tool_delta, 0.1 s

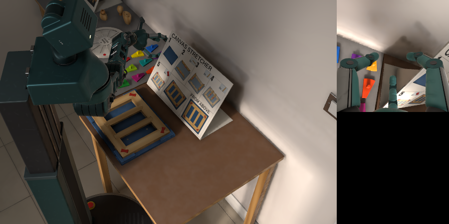R -32 1296 1516, 84 48 25, 36 -14 -92, 74, tips 0 -46 152, 39 23 153, -39 23 153. Base. Camera 1457, 0 76 64, 100 0 0

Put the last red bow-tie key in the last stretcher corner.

R500504501500500500501t500500500i500500499m500500500 B500500500
